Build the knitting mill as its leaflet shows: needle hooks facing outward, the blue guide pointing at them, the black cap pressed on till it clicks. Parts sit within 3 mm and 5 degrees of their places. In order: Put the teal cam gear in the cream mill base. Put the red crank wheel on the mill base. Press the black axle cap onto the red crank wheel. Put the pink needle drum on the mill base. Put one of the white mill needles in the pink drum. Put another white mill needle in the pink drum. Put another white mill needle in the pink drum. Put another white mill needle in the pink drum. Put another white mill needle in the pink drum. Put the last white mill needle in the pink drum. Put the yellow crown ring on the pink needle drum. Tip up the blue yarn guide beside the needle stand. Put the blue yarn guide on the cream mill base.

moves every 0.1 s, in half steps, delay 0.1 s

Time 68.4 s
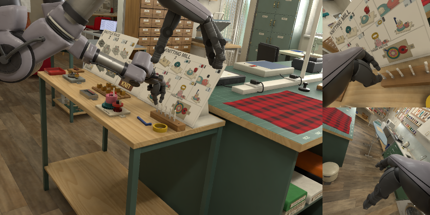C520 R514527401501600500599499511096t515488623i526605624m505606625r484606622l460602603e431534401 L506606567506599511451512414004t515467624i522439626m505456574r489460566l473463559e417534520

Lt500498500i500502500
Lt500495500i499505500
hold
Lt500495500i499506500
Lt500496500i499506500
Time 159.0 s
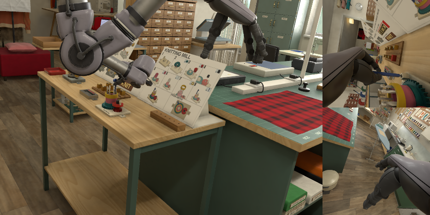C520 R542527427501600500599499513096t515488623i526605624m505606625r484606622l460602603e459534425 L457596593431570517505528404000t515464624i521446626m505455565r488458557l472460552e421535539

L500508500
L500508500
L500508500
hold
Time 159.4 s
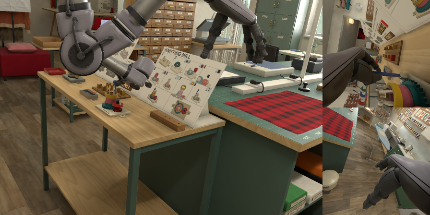C520 R542527427501600500599499513096t515488623i526605624m505606625r484606622l460602603e459534425 L457598593431570517506528404000t515464624i521446626m505455565r488458557l472460552e422535539

hold
hold
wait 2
L500506500500502500500t502488496i499511496
L500512500t502485494i499514494m500500499
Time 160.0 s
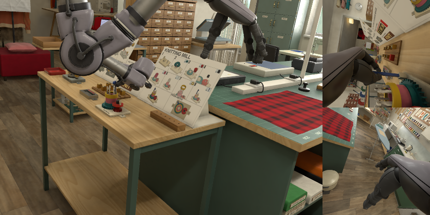C520 R542527427501600500599499513096t515488623i526605624m505606625r484606622l460602603e459534425 L457598593431570517505528404000t515464624i521446626m505455565r488458557l472460552e422535539

L500514500r500499499l500500499
L500512500i499515494m500500498
L500508500
hold
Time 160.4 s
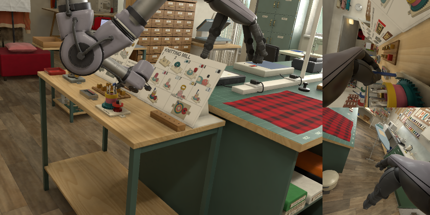C520 R542527427501600500599499513096t515488623i526605624m505606625r484606622l460602603e459534425 L457601593431570517505528404000t514463624i521446626m505455563r488457557l472460551e423535539

hold
hold
L500504500t501493498i499508497
L500508500t500499500i500500501
Lt500501500i500499500
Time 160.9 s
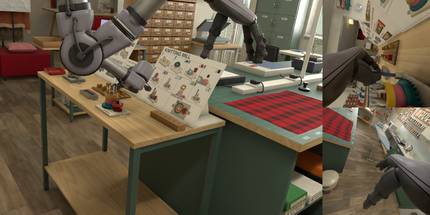C520 R542527427501600500599499513096t515488623i526605624m505606625r484606622l460602603e459534425 L457602593431570517505528404000t514463624i521446626m505455563r488457556l472460551e423535539

L500500500
L500496500t500501499i500499499
Li501494500
L508496500t501503499i501489500m500500501
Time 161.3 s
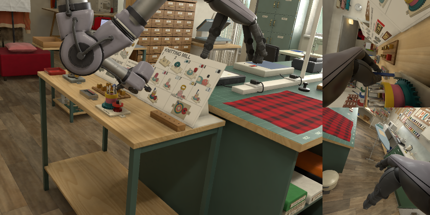C520 R542527427501600500599499513096t515488623i526605624m505606625r484606622l460602603e459534425 L457602593431570517505528404000t514466624i521447626m505455563r488457556l472460551e424535539

L516492497t501499500i501495498m500501503r500501503l500501502
L524486497t500503501i500496499m500501505r500502504l500501504
L530478497t500505501i500497500m500501507r500502506l500501504
L532456496t500509501i500493501m500500506r500501505l500501505
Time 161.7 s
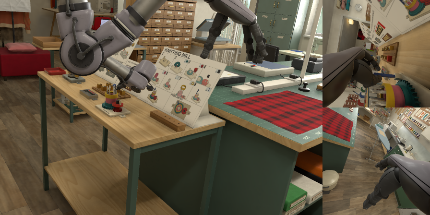C520 R542527427501600500599499513096t515488623i526605624m505606625r484606622l460602603e459534425 L460600592431570517505528404004t515467624i522440625m505456566r488458559l472461553e426535539

L530436495t501511500i501491500m500500506r500501505l500501504
L526436496t500512500i501490500l500501503
L520448498t500511500i501490500l500501502
L512472498t500506500m500500501r500500501
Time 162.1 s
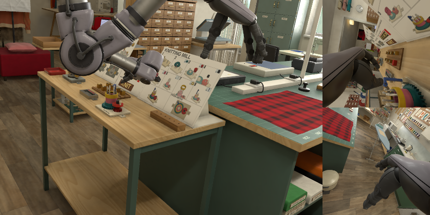C520 R542527427501600500599499513096t515488623i526605624m505606625r484606622l460602603e459534425 L466589592431571517505528404020t515479624i522430626m505457573r489460565l473462558e427535538

Lt500502500i500497500
Lt500499500
L500500500
hold
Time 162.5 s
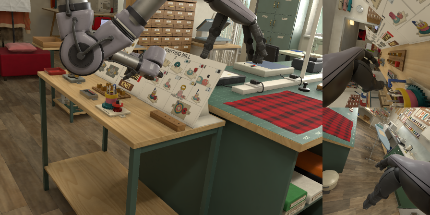C520 R542527427501600500599499513096t515488623i526605624m505606625r484606622l460602603e459534425 L468585591431570517505528404029t515484624i523424626m505457574r489460566l473463559e427535538

hold
hold
hold
hold
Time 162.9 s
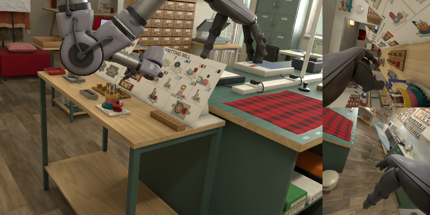C520 R542527427501600500599499513096t515488623i526605624m505606625r484606622l460602603e459534425 L468585591431570517505528404028t515483624i523424626m505457574r489460566l473463559e427535538

hold
hold
hold
hold
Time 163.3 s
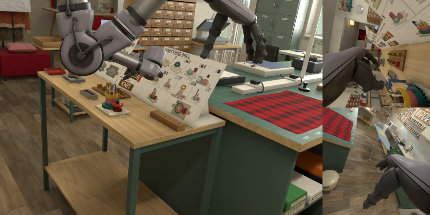C520 R542527427501600500599499513096t515488623i526605624m505606625r484606622l460602603e459534425 L468585591431570517505528404028t515483624i523424626m505457574r489460566l473463559e427535538

done
